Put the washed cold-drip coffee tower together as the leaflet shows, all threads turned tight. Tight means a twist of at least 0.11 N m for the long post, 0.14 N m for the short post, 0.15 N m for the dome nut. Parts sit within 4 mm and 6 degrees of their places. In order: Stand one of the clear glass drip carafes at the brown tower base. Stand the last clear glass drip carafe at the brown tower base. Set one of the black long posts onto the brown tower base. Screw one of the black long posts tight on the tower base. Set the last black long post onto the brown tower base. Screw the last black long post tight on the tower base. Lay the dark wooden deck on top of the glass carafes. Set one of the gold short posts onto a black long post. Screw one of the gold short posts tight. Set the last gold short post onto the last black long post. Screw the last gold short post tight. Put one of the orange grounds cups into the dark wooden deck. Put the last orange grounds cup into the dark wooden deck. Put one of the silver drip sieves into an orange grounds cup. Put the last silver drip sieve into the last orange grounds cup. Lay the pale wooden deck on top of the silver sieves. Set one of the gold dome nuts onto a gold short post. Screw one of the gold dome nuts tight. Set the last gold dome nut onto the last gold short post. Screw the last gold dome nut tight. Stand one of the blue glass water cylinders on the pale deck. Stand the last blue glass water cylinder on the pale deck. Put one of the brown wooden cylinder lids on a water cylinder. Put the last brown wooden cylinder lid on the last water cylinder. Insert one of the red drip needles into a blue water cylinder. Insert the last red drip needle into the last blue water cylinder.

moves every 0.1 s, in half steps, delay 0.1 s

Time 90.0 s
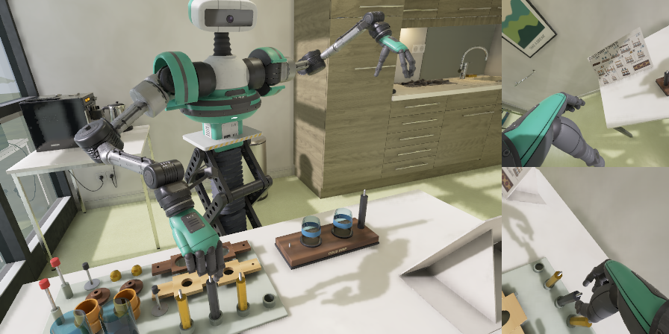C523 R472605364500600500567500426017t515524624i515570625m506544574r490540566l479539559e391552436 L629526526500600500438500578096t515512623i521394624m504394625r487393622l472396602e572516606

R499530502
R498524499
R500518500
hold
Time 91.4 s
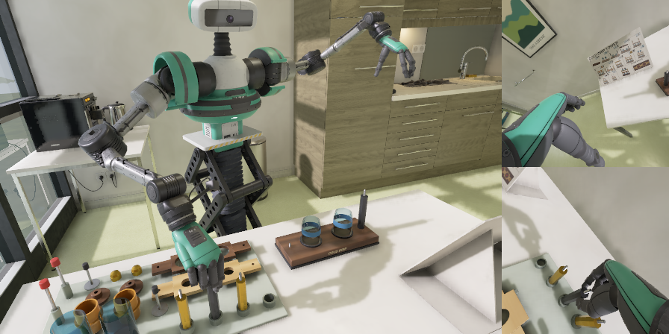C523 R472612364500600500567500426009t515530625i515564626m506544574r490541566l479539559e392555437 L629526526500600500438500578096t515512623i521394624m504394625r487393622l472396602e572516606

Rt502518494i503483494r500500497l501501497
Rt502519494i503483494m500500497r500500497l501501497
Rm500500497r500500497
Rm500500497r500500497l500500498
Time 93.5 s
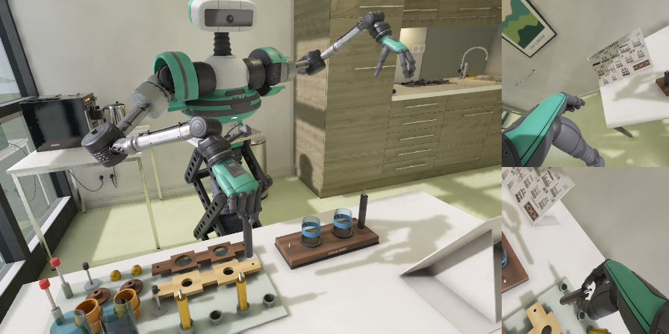C523 R494587389500600500568500426007t515531624i516563625m507545562r490543556l478542551e398555433 L629526525500600500438500578096t515512623i521394624m504394625r487393622l472396602e572516606

R568518577
R565518574
R558516566
R550512558e547522504
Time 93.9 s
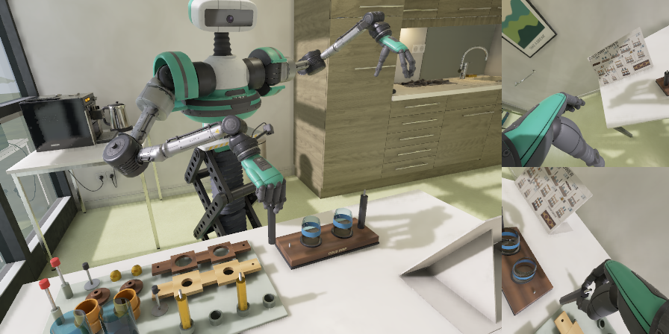C523 R509591406500600500568500427007t515531624i516563625m507545562r490543556l478542551e410564434 L629526526500600500438500578096t515512623i521394624m504394625r487393622l472396602e572516606

R541510550
R533508539500498500500
R522506528
R516504518
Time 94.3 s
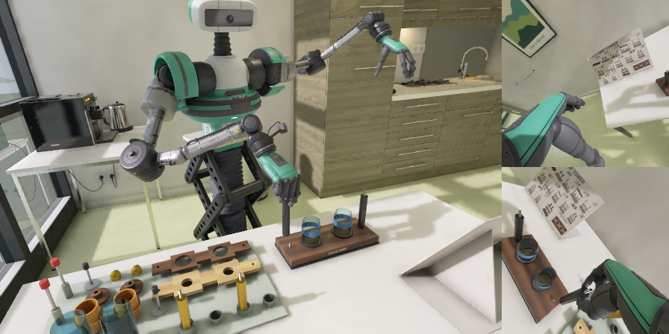C523 R519594417499600500569500427007t515531624i516563625m507545562r490543556l478542551e419569435 L629526526500600500438500578096t515512623i521394624m504394625r487393622l472396602e572516606

R508502510
hold
hold
hold
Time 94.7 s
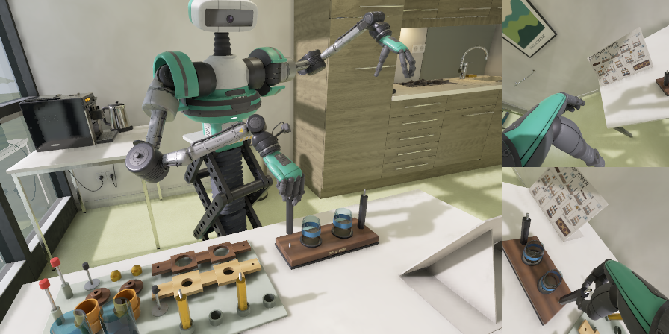C523 R521595419500600500569500428007t515531624i516563625m507545562r490543556l478542551e422570436 L629526526500600500438500578096t515512623i521394624m504394625r487393622l472396602e572516606

R498502499498500499500
R498506499496500500500
R500510500494500499500
R500510500496500500500
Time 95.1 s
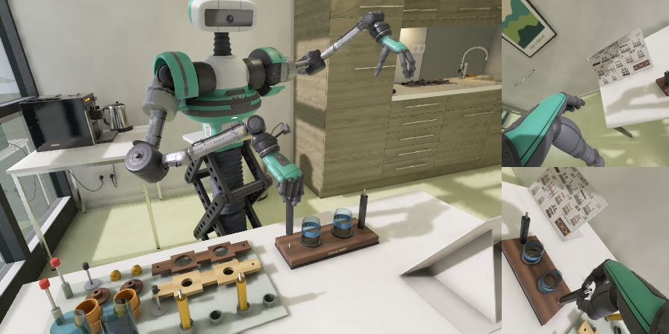C523 R521595419500600499569499427007t515531624i516563625m507545562r490543556l478542551e421570436 L629526526500600500438500578096t515512623i521394624m504394625r487393622l472396602e572516606

R500510500
R500510500
R499510502
R500510500
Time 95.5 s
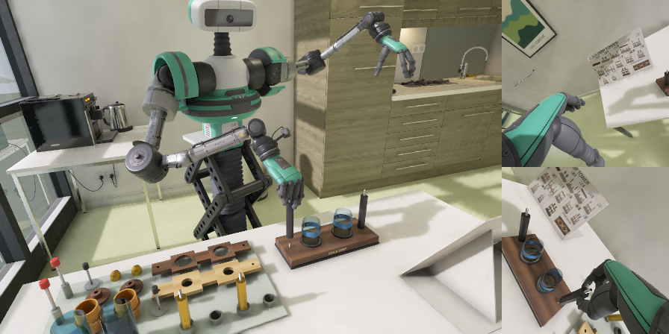C523 R521598419499600497569498428007t515531624i516563625m507545562r490543556l478542551e421570437 L629526526500600500438500578096t515512623i521394624m504394625r487393622l472396602e572516606

R500510500
R500510500
R500510500
R500510500
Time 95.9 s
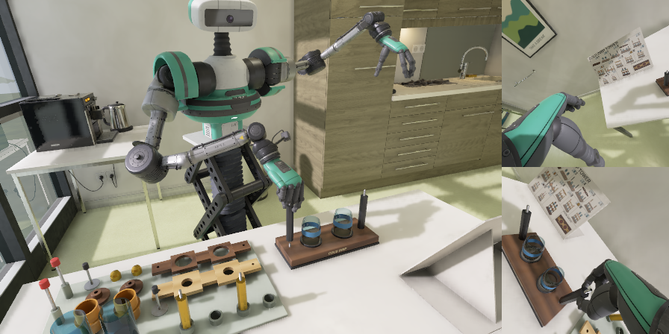C523 R521600419499600497569498428007t515531624i516563625m507545562r490543556l478542551e420571437 L629526526500600500438500578096t515512623i521394624m504394625r487393622l472396602e572516606

R499510502
R499510502
R498510499
R498510499
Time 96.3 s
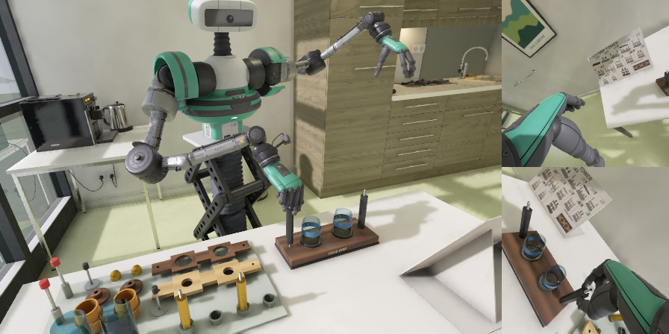C523 R521603419499600497569498428007t515531624i516563625m507545562r490543556l478542551e420572438 L629526526500600500438500578096t515512623i521394624m504394625r487393622l472396602e572516606

R500510500
R500510500
R500506500
R500502500t503518494
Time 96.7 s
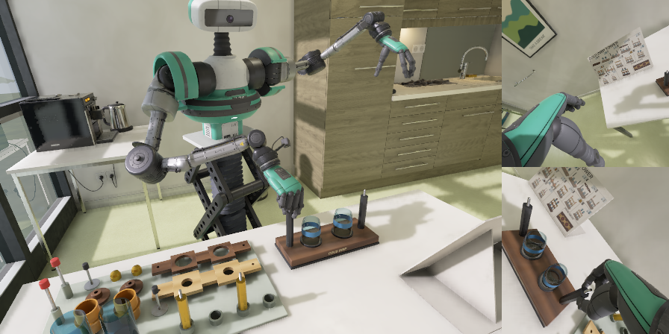C523 R521605419499600497569498428007t515531624i516563625m507545562r490543556l478542551e419572439 L629526526500600500438500578096t515512623i521394624m504394625r487393622l472396602e572516606

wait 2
Rt501514496i502487496m500500501r500500501l500500501
Rt500499500i500501500m500500502r500499502
Rt499495500i500505500m500500503l500499502
Rt495496500i504503500r500499502
Rt490500500i510500500m500500502r500500502l501499502
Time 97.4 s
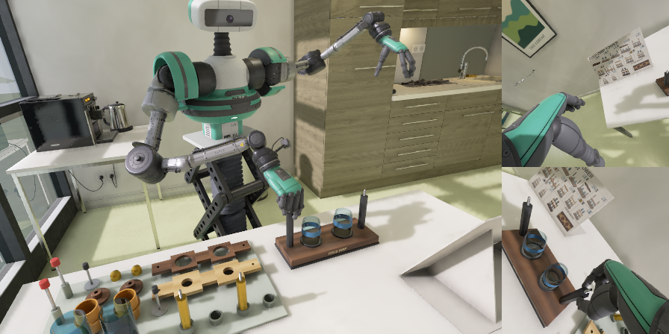C523 R521606419499600497569498428010t515530624i516565625m507545564r490542558l478542552e419572439 L629526526500600500438500578096t515512623i521394624m504394625r487393622l472396602e572516606

Rt487505500i513495500m500500502r500500502
Rt489507500i511494500l501500502
Rt497509500i503491499m500500502r500500501
Rt507513499i495487497r500500501
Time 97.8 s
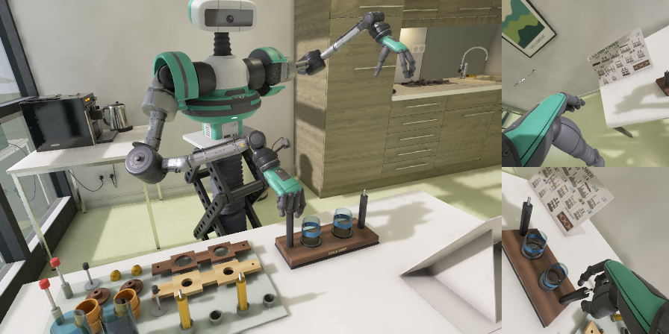C523 R521606419499600497569498428007t502532624i529563625m507545567r490542560l479541554e419572439 L629526526500600500438500578096t515512623i521394624m504394625r487393622l472396602e572516606

Rt513516497i491483494
Rt516511498i494488496r500500501
hold
Rt515511497i495488495l500500501
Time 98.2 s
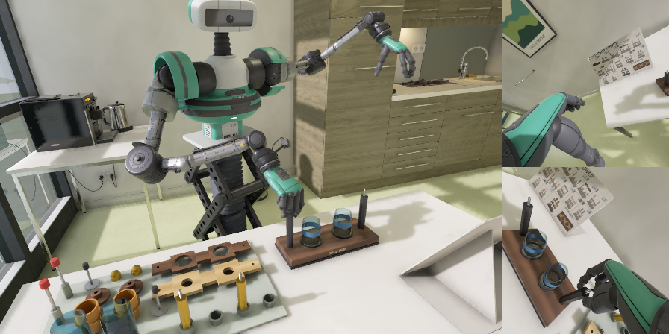C523 R521606419499600497569498428000t503537624i526557625m507545568r490542561l479541555e419572439 L629526526500600500438500578096t515512623i521394624m504394625r487393622l472396602e572516606

Rt514513496i494487494m500500501
Rt514514494i494486493
Rt514516494i495485493
Rt512517493i495484493
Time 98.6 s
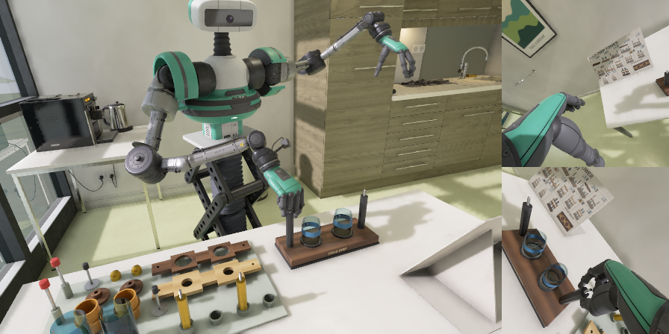C523 R521606419499600497569498428004t508533624i524560625m507545569r490542562l479541556e419572439 L629526526500600500438500578096t515512623i521394624m504394625r487393622l472396602e572516606

Rt511519493
Rt510519493
Rt503500500i498501500
Rt502497499i499503500
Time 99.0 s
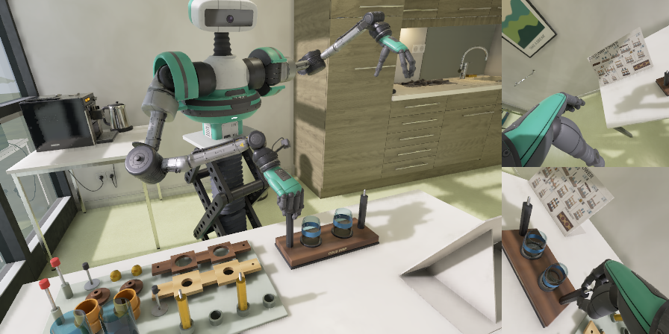C523 R521606419499600497569498428007t514532624i516562625m507545569r490542562l478541556e419572439 L629526526500600500438500578096t515512623i521394624m504394625r487393622l472396602e572516606

Rt502496500i499505500
Rt498497499i502503499r500500501
Rt492499500i508500500
Rt486504500i512496500
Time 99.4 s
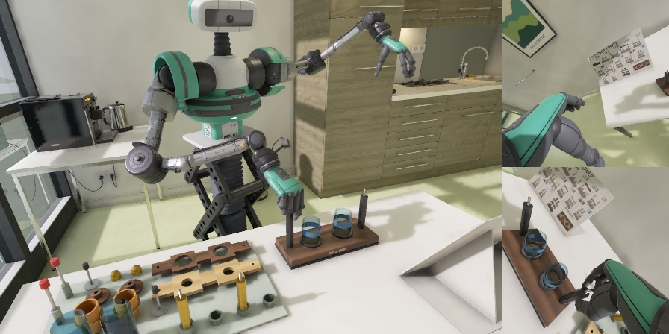C523 R521606419499600497569498428013t516528624i516567625m507545569r490542562l478541556e419572439 L629526526500600500438500578096t515512623i521394624m504394625r487393622l472396602e572516606

Rt486507500i512493500
Rt493508499i507492499
Rt503511499i499489498
Rt511515498i493485496
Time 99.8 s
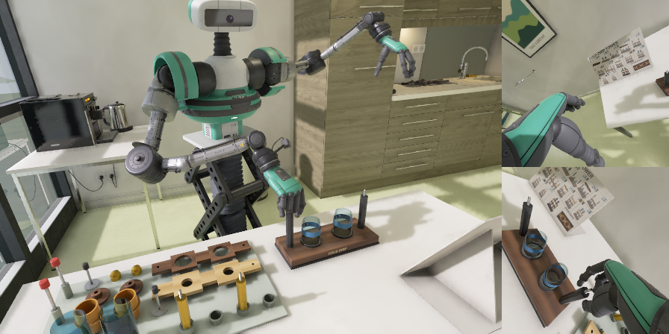C523 R521606419499600497569498428004t501533624i529561625m507545569r490542562l478541556e419572439 L629526526500600500438500578096t515512623i521394624m504394625r487393622l472396602e572516606

Rt513516497i492484494
Rt515511498i494488495
hold
Rt515512496i494488494
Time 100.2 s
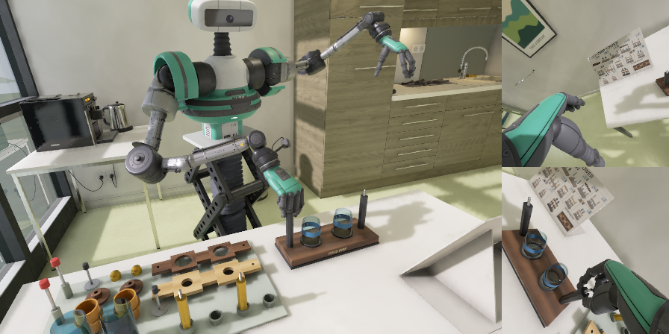C523 R521606419499600497569498428000t503537624i527557625m507545569r490542562l478541556e419572439 L629526526500600500438500578096t515512623i521394624m504394625r487393622l472396602e572516606

Rt515514495
Rt514515494i494486493
Rt512517493
Rt511518493i496483493
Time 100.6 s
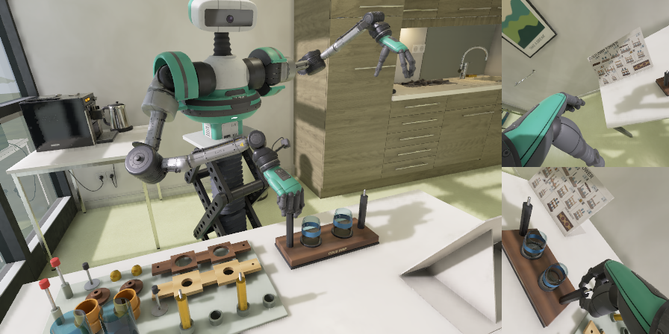C523 R521606419499600497569498428005t509533624i522561625m507545569r490542562l478541556e419572439 L629526526500600500438500578096t515512623i521394624m504394625r487393622l472396602e572516606

Rt510519493
hold
Rt501498499i499502500
Rt500496499i500505500
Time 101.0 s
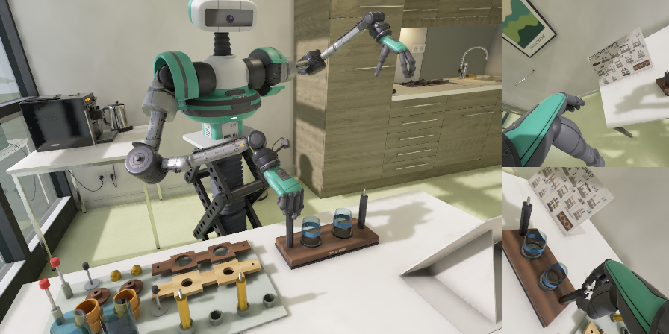C523 R521606419499600497569498428007t517532624i515562625m507545569r490542562l478541556e419572439 L629526526500600500438500578096t515512623i521394624m504394625r487393622l472396602e572516606

Rt498496500
Rt493498500i505502500
Rt488502500i511498500
Rt486506500i514494500
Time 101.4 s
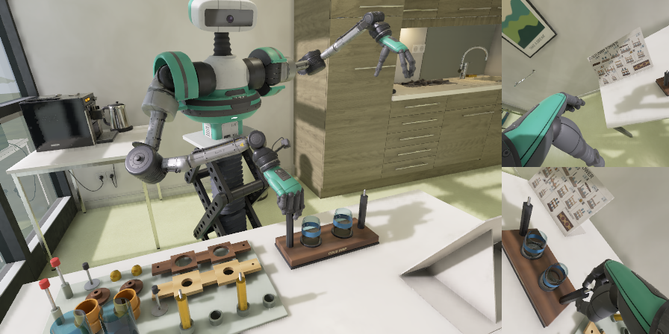C523 R521606419499600497569498428013t514528624i516567625m507545569r490542562l478541556e419572439 L629526526500600500438500578096t515512623i521394624m504394625r487393622l472396602e572516606

Rt490508500i510493500
Rt499510500i502491499
Rt508514498i494486496
Rt513516497i492483494
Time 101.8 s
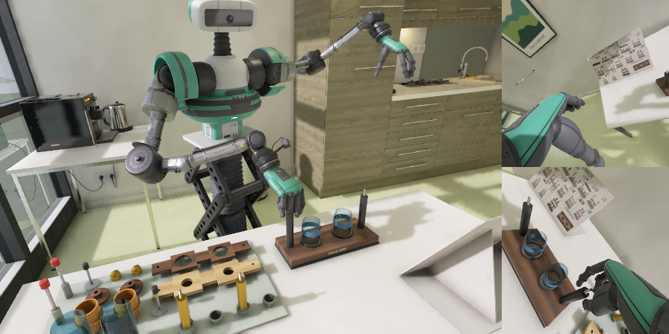C523 R521606419499600497569498428002t501535624i530560625m507545569r490542562l478541556e419572439 L629526526500600500438500578096t515512623i521394624m504394625r487393622l472396602e572516606

Rt515511498i494488495
Ri494488495
Rt515511497
Rt515513495i494487494
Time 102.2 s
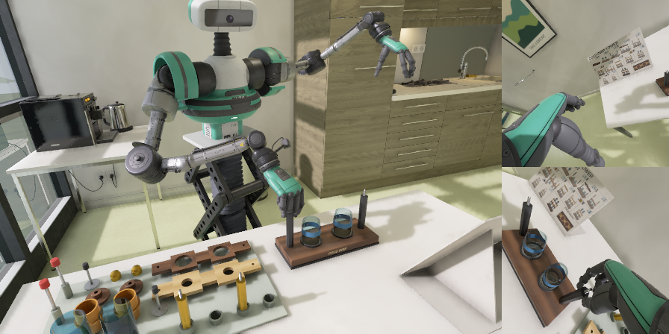C523 R521606419499600497569498428000t504536624i527557625m507545569r490542562l478541556e419572439 L629526526500600500438500578096t515512623i521394624m504394625r487393622l472396602e572516606

Rt514515494i494486493
hold
Rt513518493i496484493
Ri497483494
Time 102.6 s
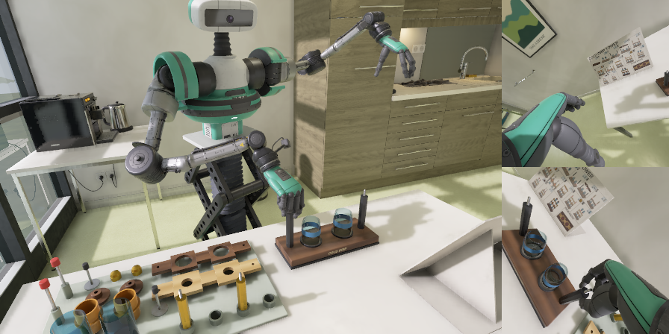C523 R521606419499600497569498428006t510532624i521561625m507545569r490542562l478541556e419572439 L629526526500600500438500578096t515512623i521394624m504394625r487393622l472396602e572516606

hold
Rt503500500i498501500
Rt501496500i500504500
Rt500495499i500504499
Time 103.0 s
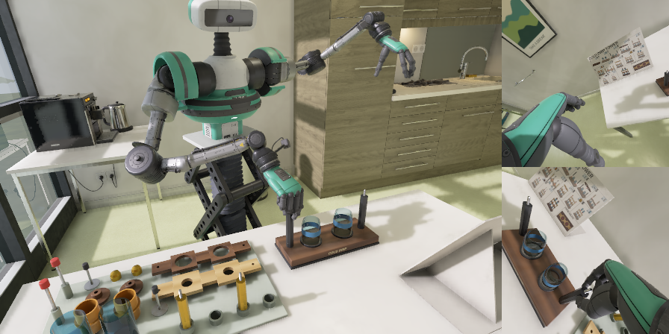C523 R521606419499600497569498428007t517532624i515563625m507545569r490542562l478541556e419572439 L629526526500600500438500578096t515512623i521394624m504394625r487393622l472396602e572516606

Rt496497499i503502499
Rt490500500i509500500
Rt486505500i513496500
Rt487507500i512493500
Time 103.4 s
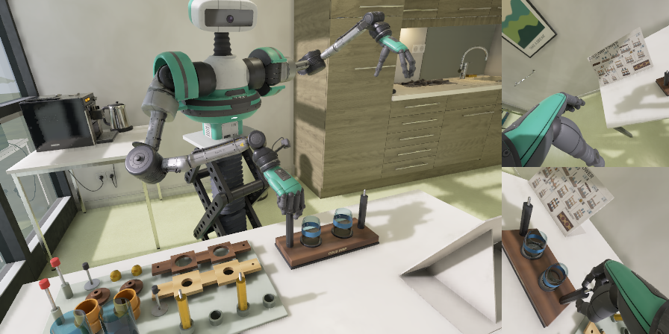C523 R521606419499600497569498428013t513527624i519567625m507545569r490542562l478541556e419572439 L629526526500600500438500578096t515512623i521394624m504394625r487393622l472396602e572516606

Rt494509499i505492499
Rt504512499i497488498
Rt512516497i492484495
Rt515511499
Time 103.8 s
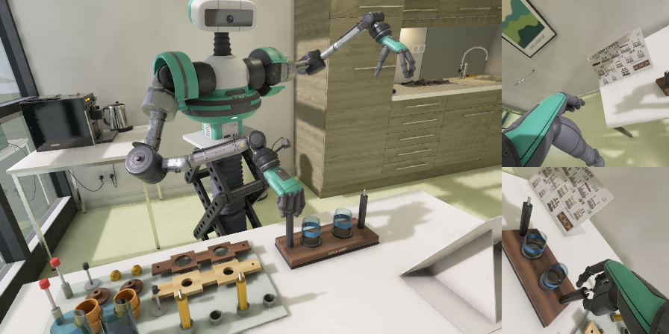C523 R521606419499600497569498428000t502536623i529557624m507545569r490542562l478541556e419572439 L629526526500600500438500578096t515512623i521394624m504394625r487393622l472396602e572516606

Rt515511498
Ri494488495
Rt514513496
Rt514514495i494487494
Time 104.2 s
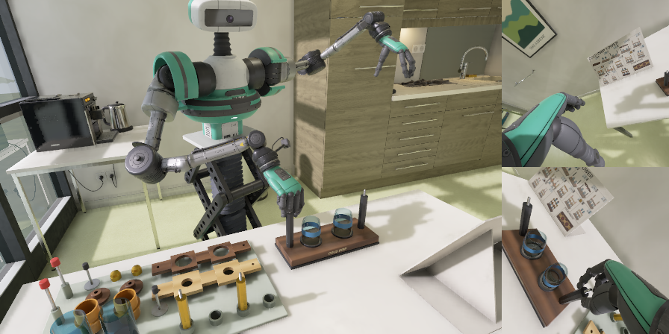C523 R521606419499600497569498428001t505535624i526558625m507545569r490542562l478541556e419572439 L629526526500600500438500578096t515512623i521394624m504394625r487393622l472396602e572516606

Rt514516494i495486493
Rt513517493i495485493
Rt512518493
hold
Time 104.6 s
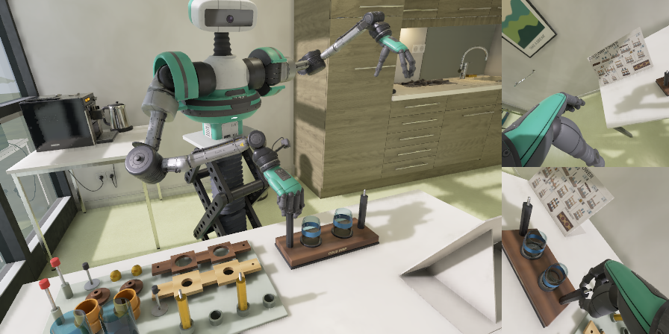C523 R521606419499600497569498428006t510532624i520562625m507545569r490542562l478541556e419572439 L629526526500600500438500578096t515512623i521394624m504394625r487393622l472396602e572516606

Rt503500500i497500500
Rt502498500i498503500
Rt501496500i498504500
Rt499497499i500503499
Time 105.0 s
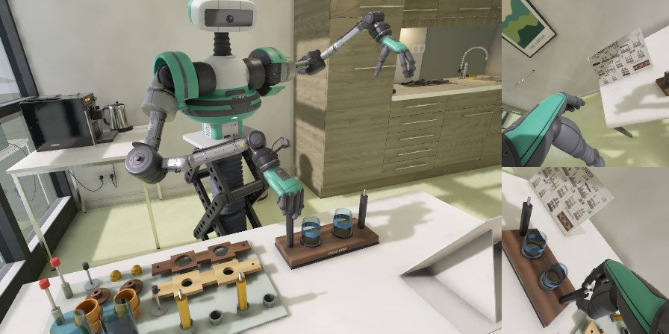C523 R521606419499600497569498428009t515530624i516565625m507545569r490542562l478541556e419572439 L629526526500600500438500578096t515512623i521394624m504394625r487393622l472396602e572516606

Rt493498499i506501499
Rt488503500i512497500
Rt486506500i514494500
Rt491508500i509493500
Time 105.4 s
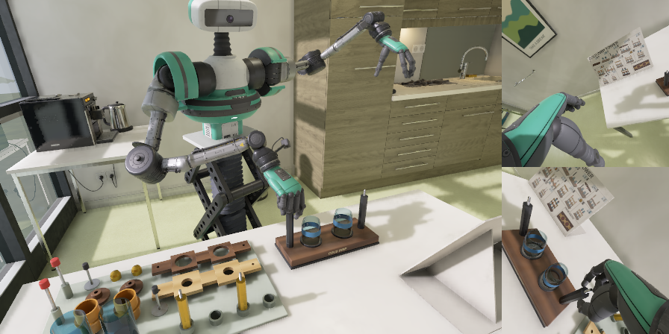C523 R521606419499600497569498428012t509528624i521566625m507545569r490542562l478541556e419572439 L629526526500600500438500578096t515512623i521394624m504394625r487393622l472396602e572516606

Rt500511499i500490498
Rt510515498i494485496
Rt514516497i492483495
Rt515510498i494488496
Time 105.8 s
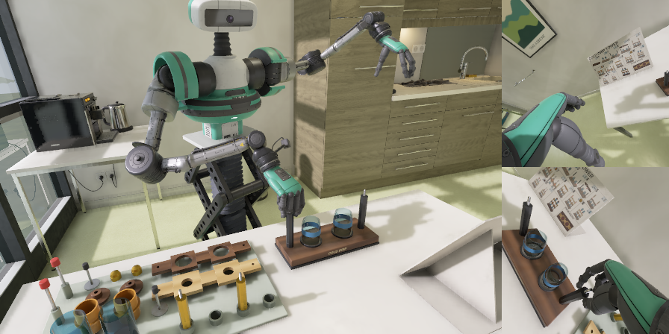C523 R521606419499600497569498428000t502537624i528557624m507545569r490542562l478541556e419572439 L629526526500600500438500578096t515512623i521394624m504394625r487393622l472396602e572516606

Rt515511497i494489495
Ri494488494
Rt514514496i493487494
Rt514515494
